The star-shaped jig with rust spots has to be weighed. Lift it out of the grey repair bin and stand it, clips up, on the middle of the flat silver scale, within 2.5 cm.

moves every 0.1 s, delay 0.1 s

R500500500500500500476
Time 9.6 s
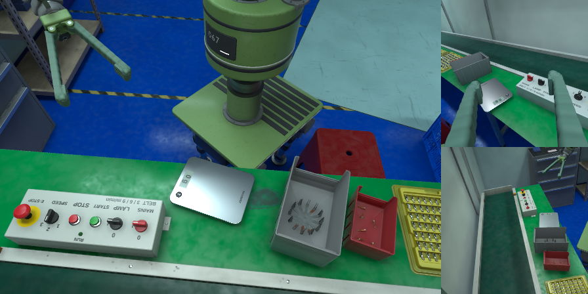C554 R425630386554537424419498442140e438524466

R508501497501500501500
R521503491502499502500
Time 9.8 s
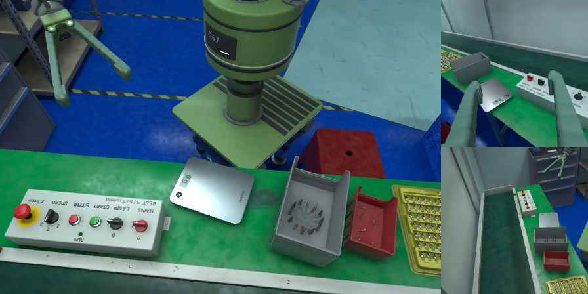C554 R425630386553537424419498442140e438524466

R534505486503499503500
R543506482504498505500
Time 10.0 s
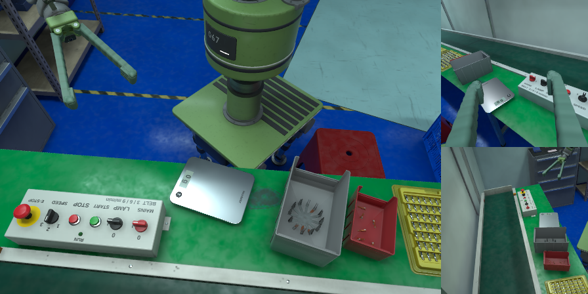C554 R431631383553539425419497441132e440522465

R547506481506497506500
R548507481507497507500
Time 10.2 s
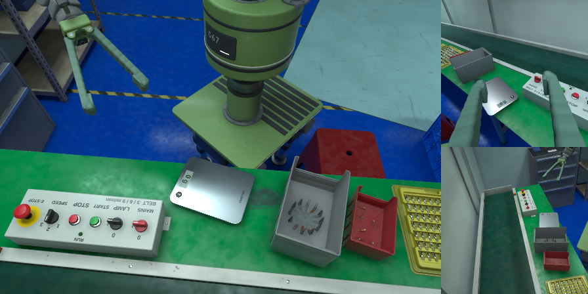C554 R441633379553544427420496440116e445517461

R548507480507497507500
R548507481507497508500
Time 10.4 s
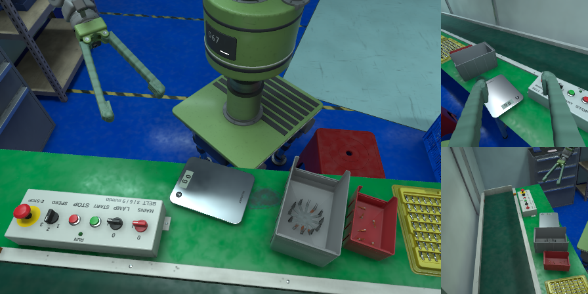C554 R452634374551551431422495438116e452511456

R548507481508497508500
R548507481508496508500
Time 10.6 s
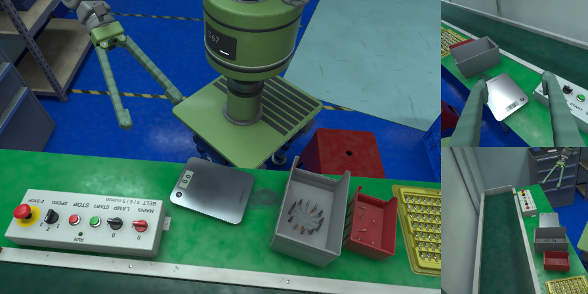C554 R463636370549558435423494436116e460506452

R547507481508496509500
R547507481509497509500
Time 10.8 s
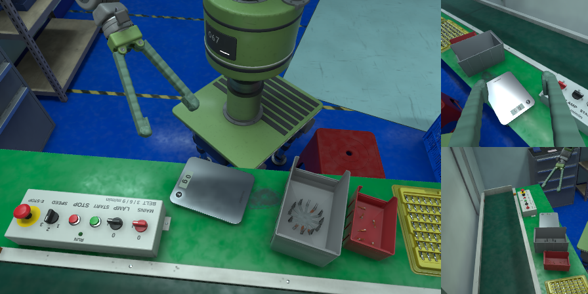C554 R474638365547565440426493434116e469501448

R548507481509497509500
R547507480508496510500
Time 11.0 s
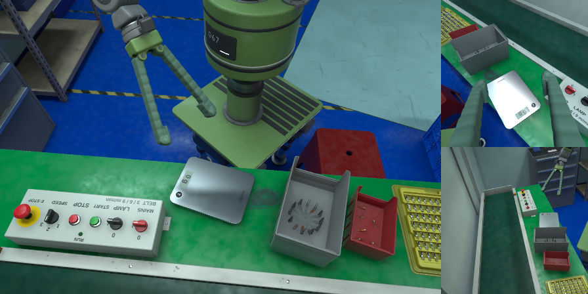C554 R484639361543572446428493431116e478497444

R547507480508496510500
R547507481509497509500
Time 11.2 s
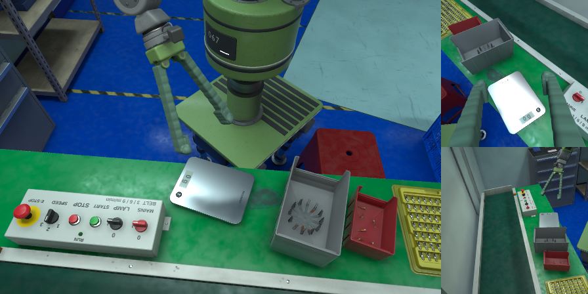C554 R495641356539579453430492429116e488495441

R547507481509497509500
R547507481508496509500
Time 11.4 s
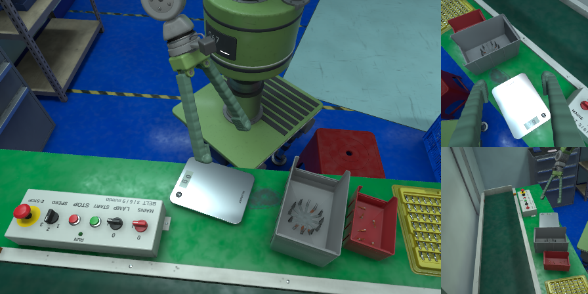C554 R506643352534585460433492426116e497493437

R547509481507496508500
R546510481507497508500
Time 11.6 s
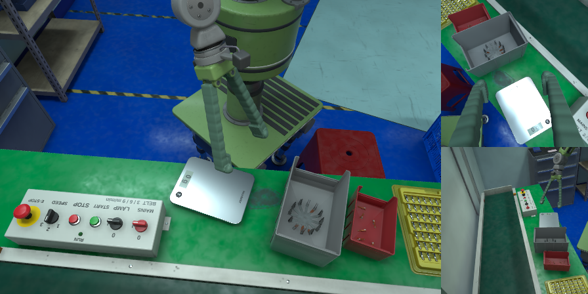C554 R516644348529590466436492424116e506494434

R546512481507498507500
R547513481507498507500
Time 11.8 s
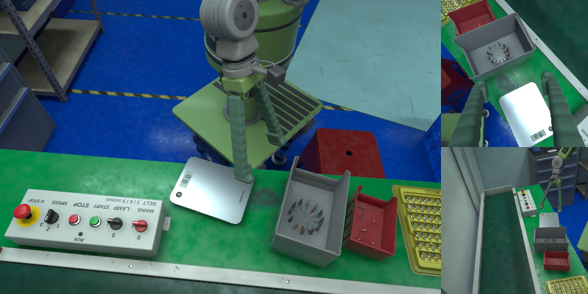C554 R527647343524593472438492422116e513496429

R546516482506498507500
R544518482505498506500
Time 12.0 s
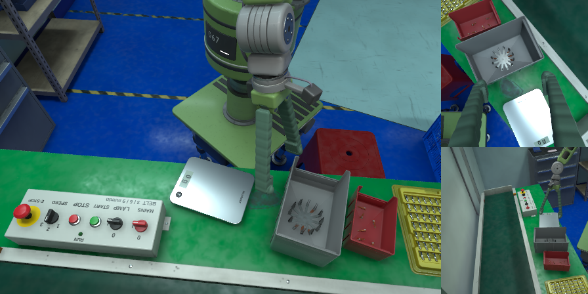C554 R537650339519596478440493420116e521499424

R542522483505498505500
R540525483504499504500
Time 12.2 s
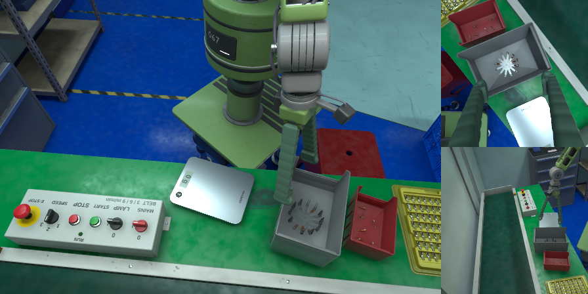C554 R547654335514597483442494419116e528504419

R533525487502499502500
R522520491
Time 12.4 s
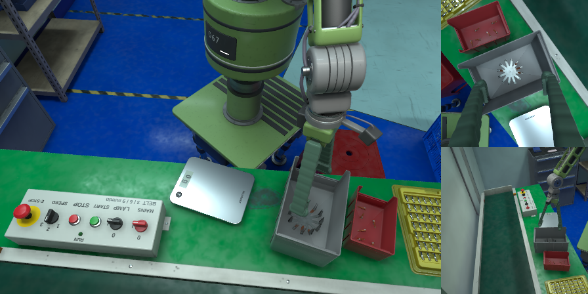C554 R556660331511598486443495418116e534511413

R511512495
R504505498
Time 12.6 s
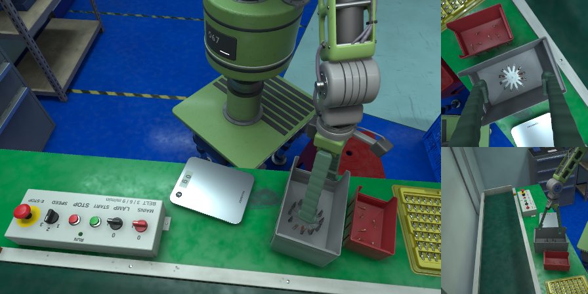C554 R560664329511599487443495418116e538516410

R501501500
hold
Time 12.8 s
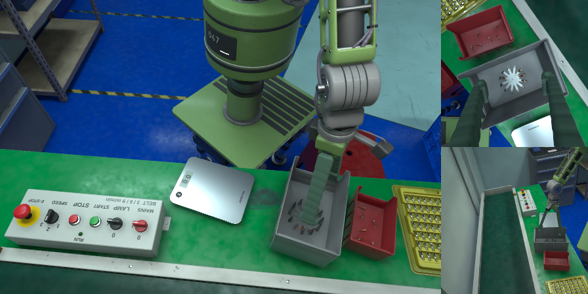C554 R560665329511598486443495418116e538517409

hold
hold
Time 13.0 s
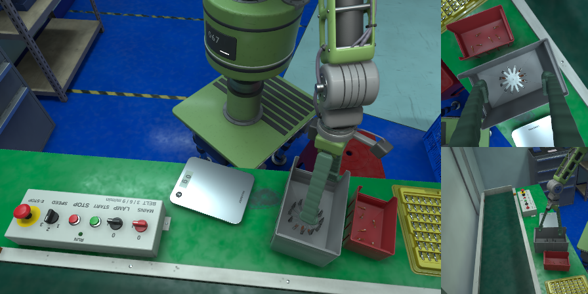C554 R560665329511598486443495418116e538517409

R500511500
R500524501
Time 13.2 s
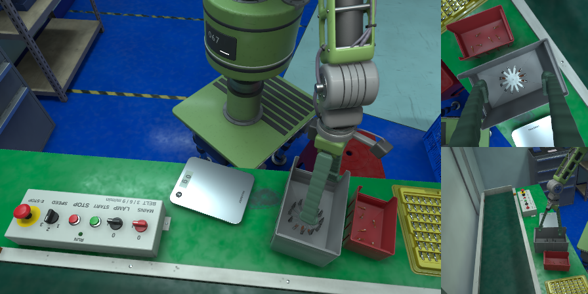C554 R560665329512598486443495418116e538517409

R500536501500501500500
R499542502
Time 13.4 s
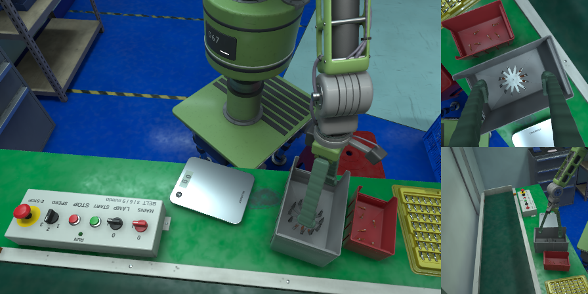C554 R560672330511598486443495418116e539520407

R499543502
R500539501
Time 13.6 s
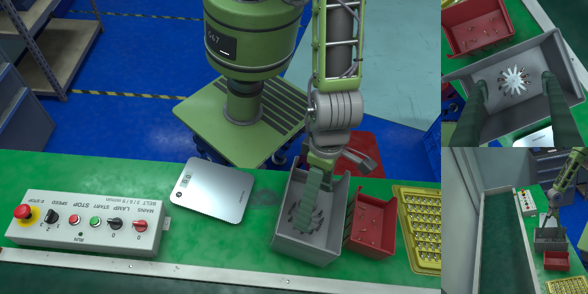C554 R560682330511598486442495418116e539526404

R500530501
R500521500499500500466
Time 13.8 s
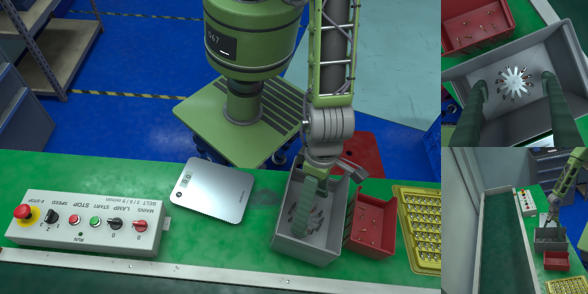C554 R560690330511598486442495418116e540532401

R500515500
R500511500
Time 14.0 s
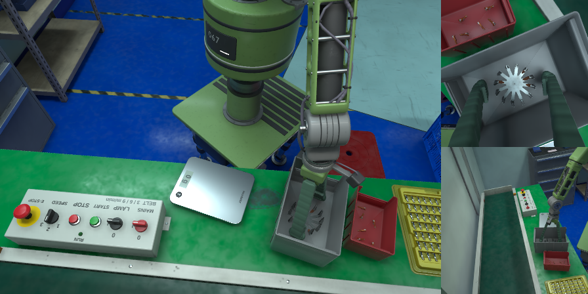C554 R560694330511598486442495419116e540535399

R500506500
hold
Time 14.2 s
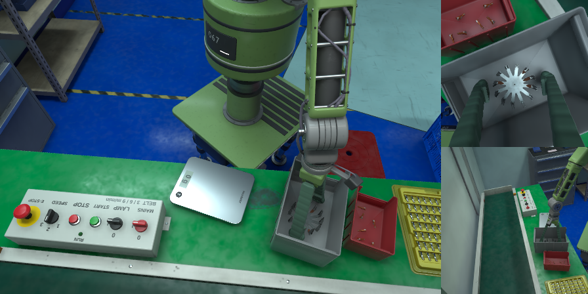C554 R560697330511598486442495419108e540537398

hold
hold
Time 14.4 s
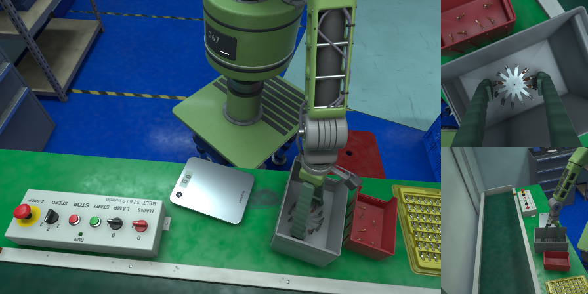C554 R560697330511598485442495419092e540537398

hold
hold
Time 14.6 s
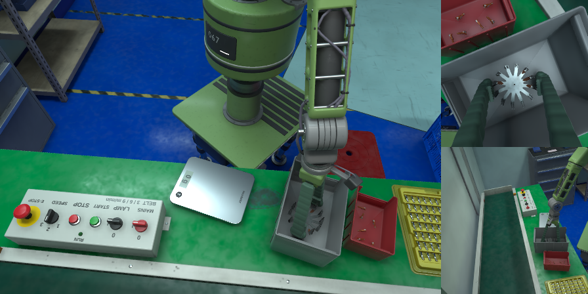C554 R560697330511598485442495419091e540537398

R500490501
R500478501
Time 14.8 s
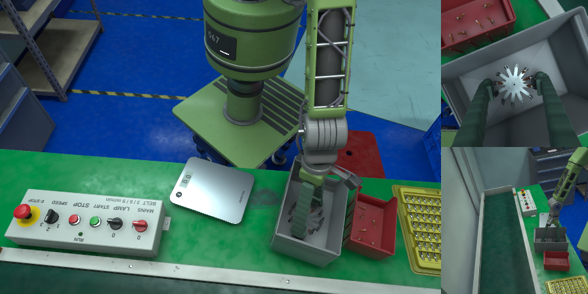C554 R560696330511598486442495419091e540537398

R500466500
R500459499
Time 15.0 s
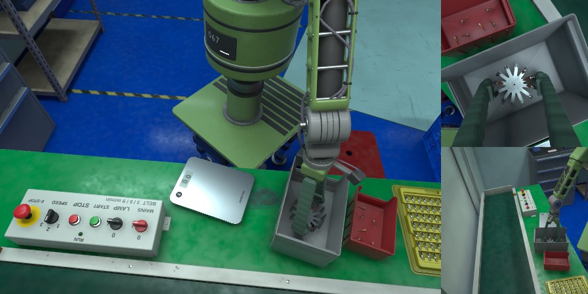C554 R560690330511598485442494419091e540533400

R500456500
R499456500
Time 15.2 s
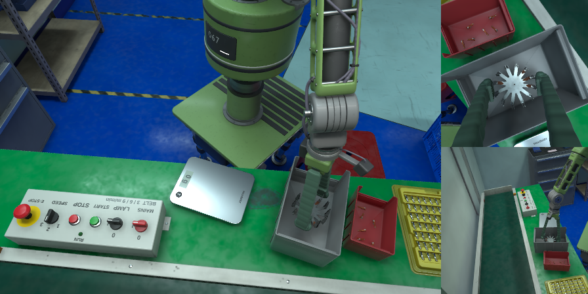C554 R560680330511598485442494419091e540527403

R497457501
R493461502
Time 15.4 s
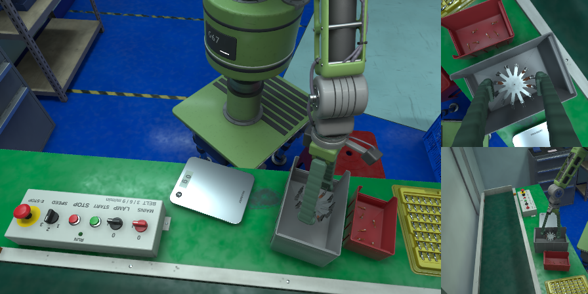C554 R560670330511598485442494419091e539521407

R489472504
R487484505
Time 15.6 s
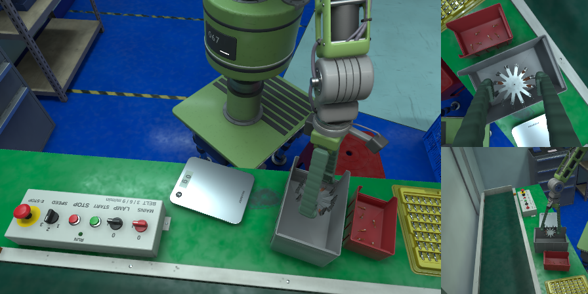C554 R558662331511598485442494419091e537515411

R492493502
R497498500
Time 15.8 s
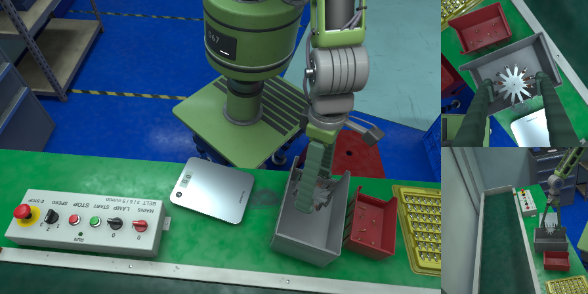C554 R555660332512598485442495419091e535512413

hold
hold
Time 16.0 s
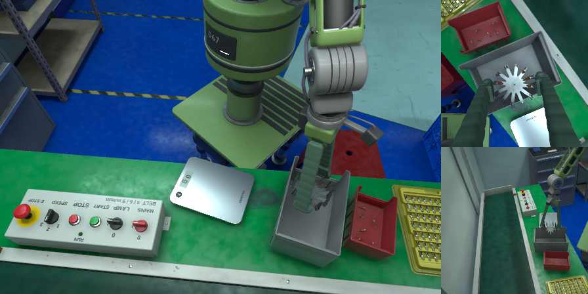C554 R555660332511598486442495419091e535512413

R488499504
R475499508
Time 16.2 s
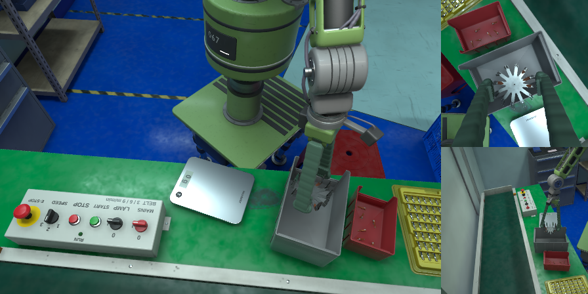C554 R554660332511598486442495419091e535512413

R463499513
R456499515
